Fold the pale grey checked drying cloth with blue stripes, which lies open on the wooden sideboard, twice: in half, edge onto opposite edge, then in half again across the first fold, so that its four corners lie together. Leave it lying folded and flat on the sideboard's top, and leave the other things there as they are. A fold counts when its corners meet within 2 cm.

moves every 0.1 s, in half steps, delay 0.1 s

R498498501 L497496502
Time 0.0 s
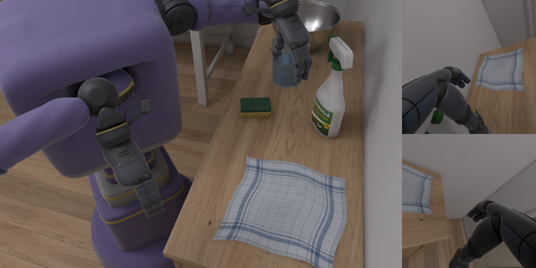C544 R463628345501600500546500411083t517489604i526592607m507592607e383594335 L544612422500600500455501589082t517511604i526408607m507408607e539612503

R497492502e498490501 L497492502
R497480502e495468503 L497480502e502488496
R497464502499500498500e493444507 L495466503499500498500e501476494
R497452502e492434510 L496452505e502464496
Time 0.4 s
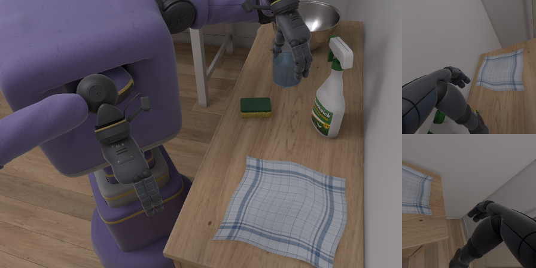C544 R463625345501600500546500411083t517489604i526592607m507592607e382591335 L544610422500600499455501589082t517511604i526408607m507408607e539610503

R496446501e493436512 L498446504e504452495
R496452501e493444512 L498452501e502452499
R497458499e494448513 L497458499e499454503
R498458501e496448512 L497456502e498452504
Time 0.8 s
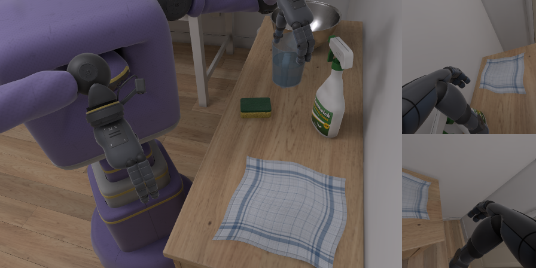C544 R463615346501600500546499411083t517489604i526592607m507592607e381577338 L544600422500600499455501589082t517511604i526408607m507408607e539602502

R497456502e496448512 L498452501e499450503
R497454502e496446512 L498454501e499448503
R497456499e496448512 L498456501e499450503
R497458499e498450511 L497458502e499452503
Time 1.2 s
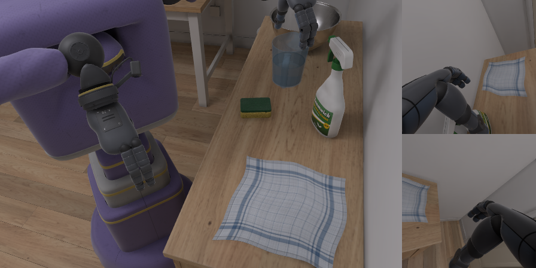C544 R463605346501600500546499411083t517489604i526592607m507592607e379565341 L544590422500600499455501590082t517511604i526408607m507408607e539591503

R497460499e498454511 L497458499e500454500
R497466499e499456510 L497466499500498500500e497462499
R497480499e500466507 L498478501e497476499
Re501484504 L498492501e499492498
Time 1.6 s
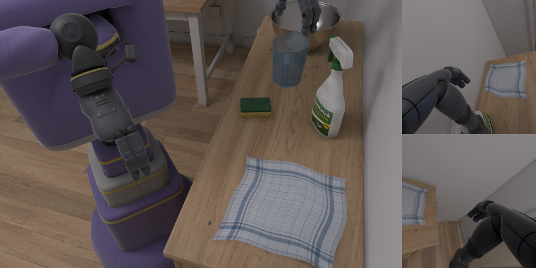C544 R463598345501600500546499411083t517489604i526592607m507592607e379554343 L544582422500600499455501589082t517511604i526408607m507408607e538582503

Le501500497
hold
R497494502500500500500
hold
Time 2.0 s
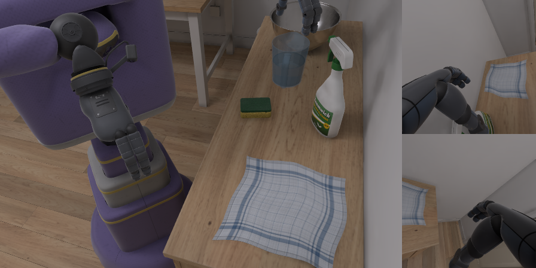C544 R464598345501600500546500411083t517489604i526592607m507592607e378552343 L544583422500600499455501589082t517511604i526408607m507408607e538582503

hold
L497502499500502500500
L500512493501506502500
L500526486502510503500e499512491
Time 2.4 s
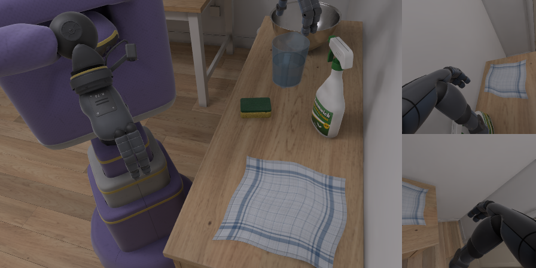C544 R463598345501600500546500411083t517489604i526592607m507592607e379552343 L544583421500600499456501590082t517511604i526408607m507408607e538582503

L501540480504516502500e498518487
L501554473505520504500e498522489
L498568468503522505500e496528486
L494580463503526505500e493536483
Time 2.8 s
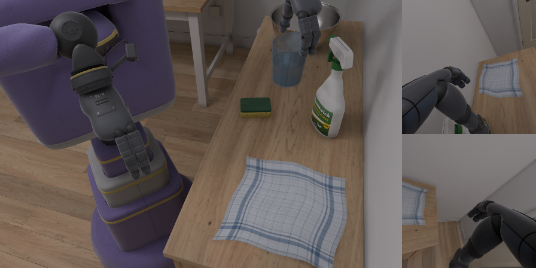C544 R463598345501600500546500411083t517489604i526592607m507592607e379552343 L545594416497600503468497595082t517511604i526408607m507408607e538586501

L491590461502528503500e492540477
L482596459503530501500
L475602459503532501500
L469602461503534501500
